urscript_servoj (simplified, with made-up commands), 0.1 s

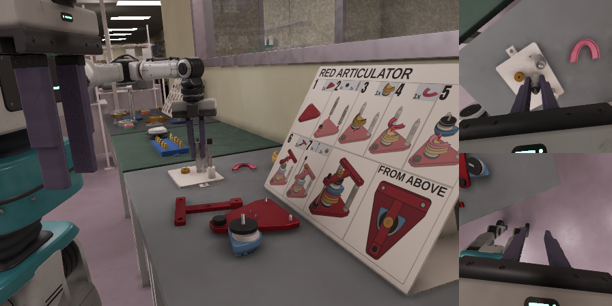R joints -27 122 50 120 124 -91 52, 345 -275 1138, 0 0 -100, -3 -100 0, 43. L joints 116 89 -116 121 91 -90 126, 339 405 971, 0 0 -100, 100 6 0, 20. Torso joints 404. Base. Camera 557 -610 1238, -11 96 -25, 99 10 -7
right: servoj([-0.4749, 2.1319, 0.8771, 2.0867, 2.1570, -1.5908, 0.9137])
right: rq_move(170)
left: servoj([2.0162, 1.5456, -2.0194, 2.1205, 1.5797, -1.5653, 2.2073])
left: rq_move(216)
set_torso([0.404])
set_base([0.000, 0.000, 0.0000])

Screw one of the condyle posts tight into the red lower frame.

right: servoj([-0.4743, 2.1302, 0.8766, 2.0875, 2.1564, -1.5912, 0.9134])
left: servoj([2.0279, 1.5392, -2.0007, 2.1304, 1.5983, -1.5895, 2.2232])
left: rq_move(225)
set_base([0.000, 0.000, 0.0001])
